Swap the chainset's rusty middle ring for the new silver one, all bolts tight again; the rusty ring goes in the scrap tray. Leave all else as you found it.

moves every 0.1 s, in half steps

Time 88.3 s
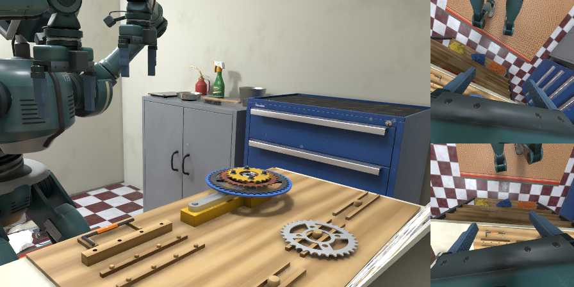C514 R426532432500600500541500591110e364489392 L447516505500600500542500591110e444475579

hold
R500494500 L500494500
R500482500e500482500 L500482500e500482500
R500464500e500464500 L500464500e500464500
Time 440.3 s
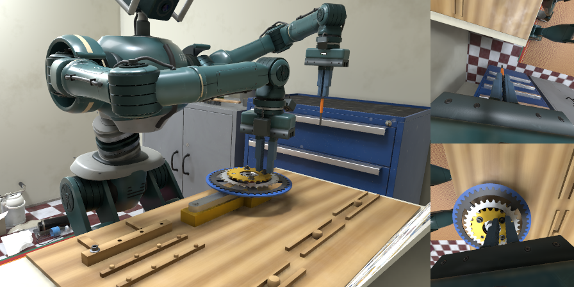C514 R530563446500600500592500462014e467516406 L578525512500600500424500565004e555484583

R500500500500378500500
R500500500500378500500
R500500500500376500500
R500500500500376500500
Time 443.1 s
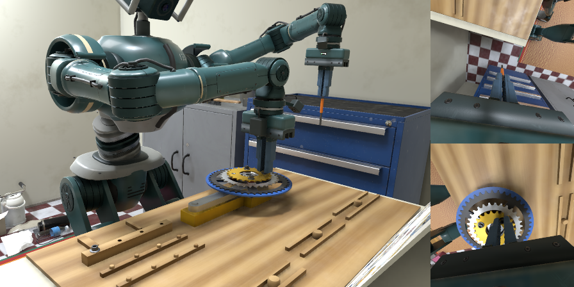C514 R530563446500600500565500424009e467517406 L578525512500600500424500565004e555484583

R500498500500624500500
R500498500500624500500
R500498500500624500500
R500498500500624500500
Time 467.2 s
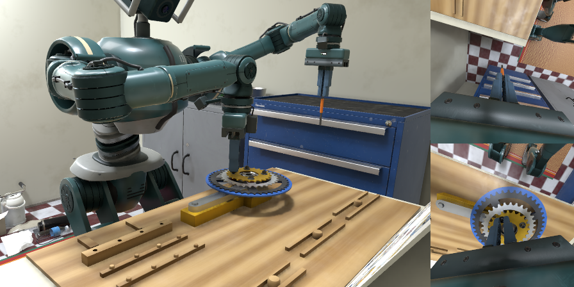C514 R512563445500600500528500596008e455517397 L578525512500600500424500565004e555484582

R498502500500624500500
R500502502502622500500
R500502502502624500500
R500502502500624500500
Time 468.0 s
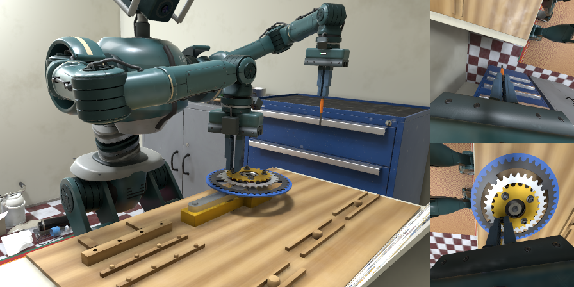C514 R512563445500600500588500452008e455518397 L578525512500600500424500565004e555484582

R502502502500624498500
R504502502500624498500
R504502502502624498500
R504502502500624498500
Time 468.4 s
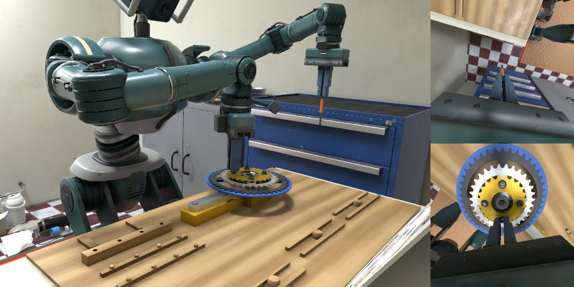C514 R512563445500600500518500402008e455518397 L578525512500600500424500565004e555484582

R504502500500624498500
R504502500500624498500
R504502500500624498500
R504502498500624498500e500494500
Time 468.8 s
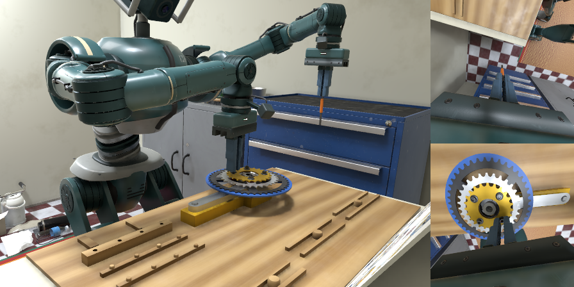C514 R512563445500600500434500425008e455518397 L578525512500600500424500565004e555484582

R504500498500624498500
R504500498500624500500
R502500498500624500500
R502502498500624498500
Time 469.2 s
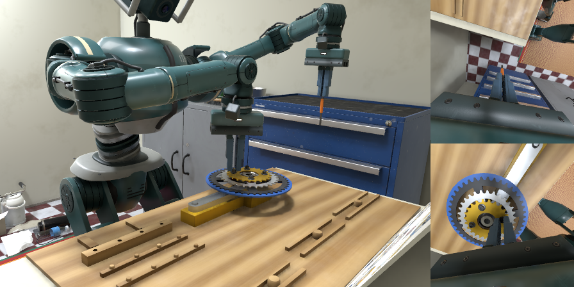C514 R512563445499600500400499504008e455518397 L578525512500600500424500565004e555484582

R502502498500616498500
R502500498500574500500
R500500498500530500500
hold
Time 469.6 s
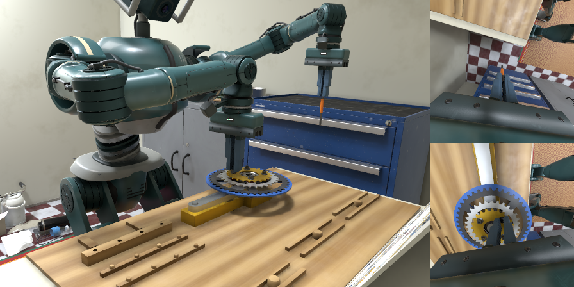C514 R512563445500600500417500556008e455518397 L578525512500600500424500565004e555484582

hold
R500500498498494500510
R500500498498480500506
R500500500500442500500
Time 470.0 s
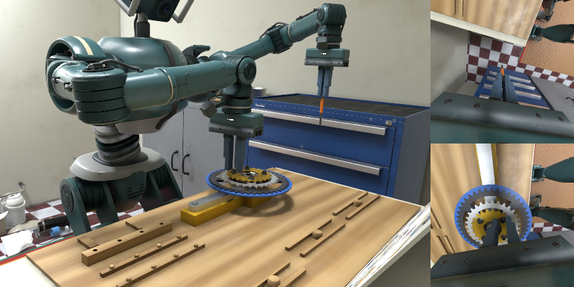C514 R512563445500600500414500552014e455518397 L578525512500600500424500565004e555484582

R500500500500402500500
R502500500500382500500
R502500500500378500500
R500500502500378500500
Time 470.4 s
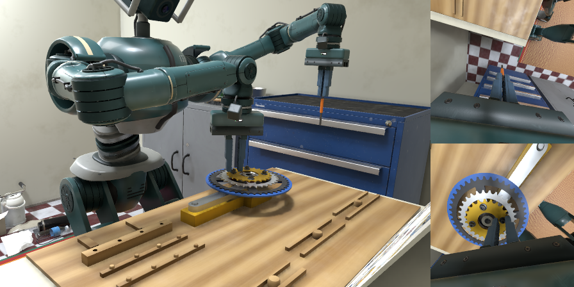C514 R512563445500600500403500477014e455518397 L578525512500600500424500565004e555484582

R498500500498376500500
R498500500498376500500
R500500500500378500500
R500500500500378500500
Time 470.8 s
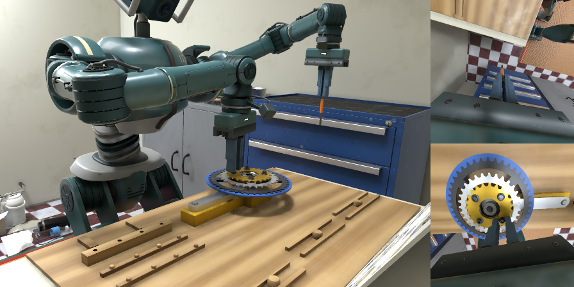C514 R512563445500600500456500410014e455518397 L578525512500600500424500565004e555484582

R500500500500378500500
R500500500500378500500
R500500500500378500500
R500500500500376500500
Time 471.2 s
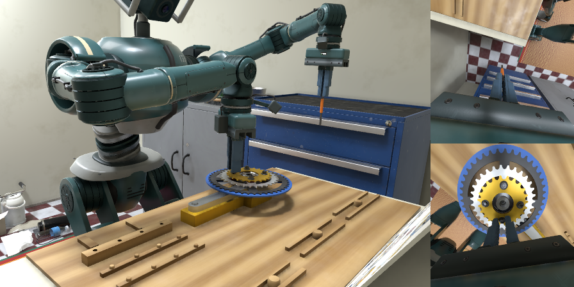C514 R512563445500600500542500409014e455518397 L578525512500600500424500565004e555484582

R500500500500376500500
R500500500500378500500
R500500500500378500500
R500500500500378500500
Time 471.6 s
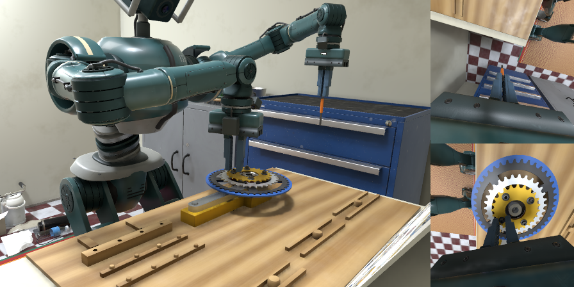C514 R512563445500600500597500475014e455518397 L578525512500600500424500565004e555484582

R500500500498378500500
R500500500498378500500
R500500500500376500500
R500500500500378502500
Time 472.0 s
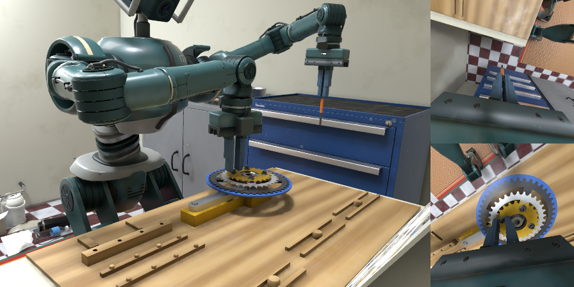C514 R512563445500600500580500560014e455518397 L578525512500600500424500565004e555484582

R500500500500378500500
R500500500500378500500
R500500500500378500500
R500500500498378500500
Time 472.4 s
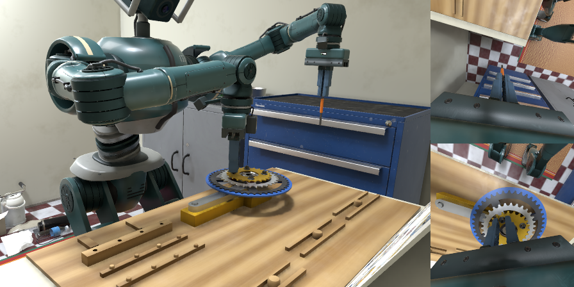C514 R512563445500600500505500600014e455518397 L578525512500600500424500565004e555484582

R500500500498386500500
R500500500500426500500
hold
R500500500500496500500
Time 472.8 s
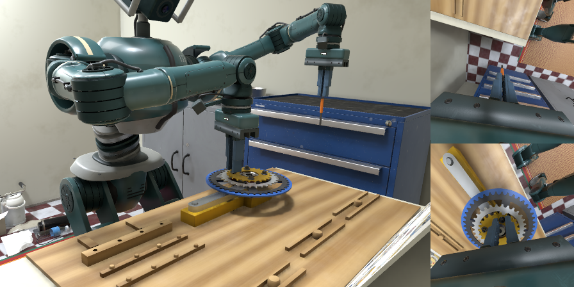C514 R512563445500600500452500588014e455518397 L578525512500600500424500565004e555484582

hold
R500500500500508500493
R500500500500550500500
R500500500500596500500
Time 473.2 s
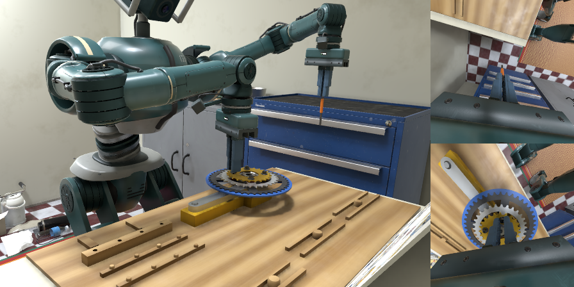C514 R512563445500600500465500594009e455518397 L578525512500600500424500565004e555484582

R500500500500618500500
R500500500500622500500e498494498
R500500500500624500500
R502500500500624500500
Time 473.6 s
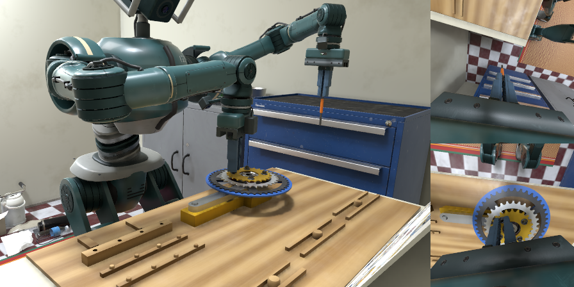C514 R512563445500600500549500587009e455517397 L578525512500600500424500565004e555484582

R502500500500624500500
R502502500500624498500
R502502500500624498500
R502502500500624498500
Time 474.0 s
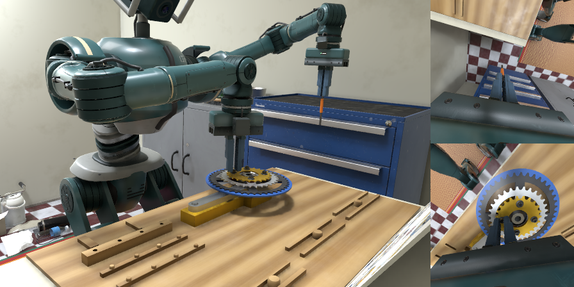C514 R512563445500600500599500517009e455517397 L578525512500600500424500565004e555484582

R502502500500624500500
R502502500500624498500
R502502500500624498500
R502502500500624498500
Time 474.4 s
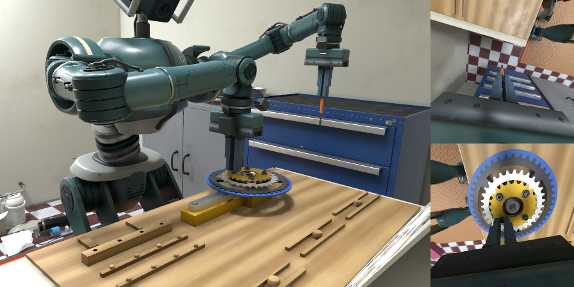C514 R512563445500600500575500434009e455518397 L578525512500600500424500565004e555484582

R502502500500624498500
R502502500500624498500
R502502500500624498500
R502502500500624498500
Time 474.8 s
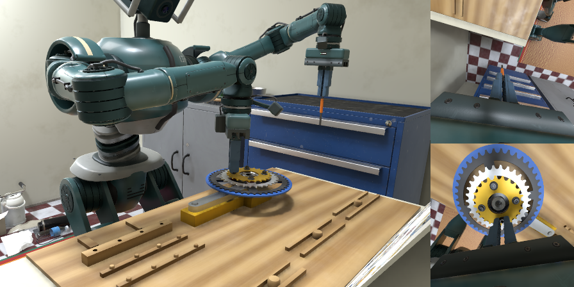C514 R512563445500600500495500400009e455518397 L578525512500600500424500565004e555484582

R502502500500624500500
R502502500500624500500
R502502500500624498500
R502502500500624498500
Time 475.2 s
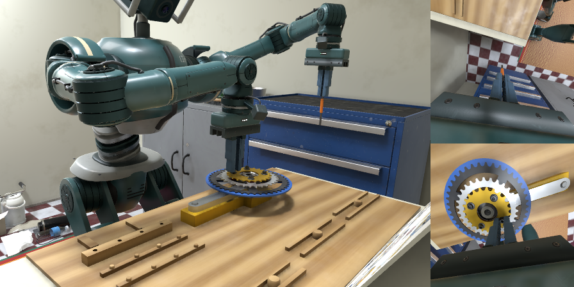C514 R512563445500600500419500441009e455518397 L578525512500600500424500565004e555484582

R502502500500624500500
R502502500500624500500
R502502500500624500500e498492498
R502502500500616498500
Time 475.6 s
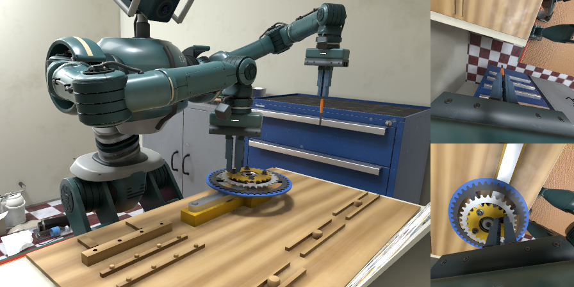C514 R512563445500600500404500527009e455518397 L578525512500600500424500565004e555485582

R502502500500574500500
R502502500500530500500
hold
hold
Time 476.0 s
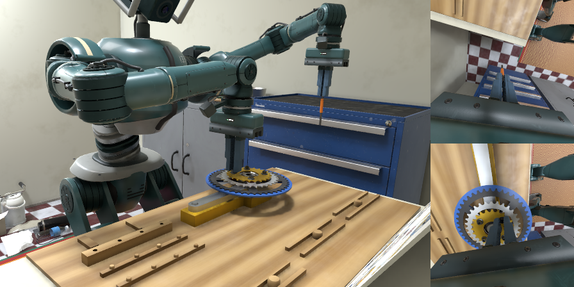C514 R512563445499600500418500557009e455518397 L578525512500600500424500565004e555485582

R502502500500492498506
R502502500500480498500
R500502500500440500500
R500500500500402500500
